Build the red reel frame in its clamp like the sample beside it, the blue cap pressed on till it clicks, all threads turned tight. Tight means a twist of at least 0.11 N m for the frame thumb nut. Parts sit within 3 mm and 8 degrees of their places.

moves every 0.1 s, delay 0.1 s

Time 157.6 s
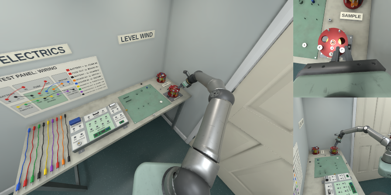C545 R585651443461584539571500571015e594579333 E502545

hold
R500501501500514500500
R501501502500528500500
R501501502499538500500
R501502501499544500500
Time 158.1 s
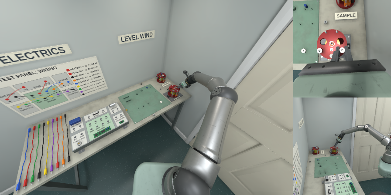C545 R585651443470584546584500555015e593572331 E502545

R501503501499546500500
R502503500499546500500
R502503500499545501500
R502503499500545501500
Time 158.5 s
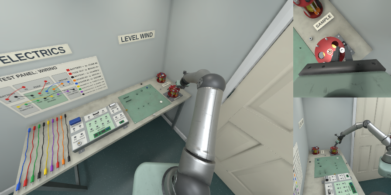C545 R586651443506584554599499489015e568558334 E502545

R503502499500546500500
R503502499500548500500
R503501499500548500500
R502501499500547500500
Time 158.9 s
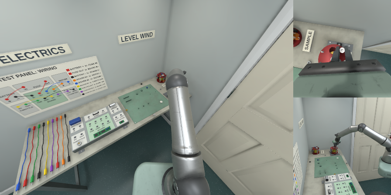C545 R587651442540584537569500427015e537566342 E502545

R502501499500542500500
R502501499501534499500
R501501499501521499500
R501501500500508500510
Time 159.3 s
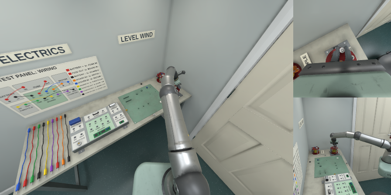C545 R587651442553584506513500401015e537589350 E502545

R500500501500493501508
R499499501500478502500
R497498500499466504500
R498500501498456505500
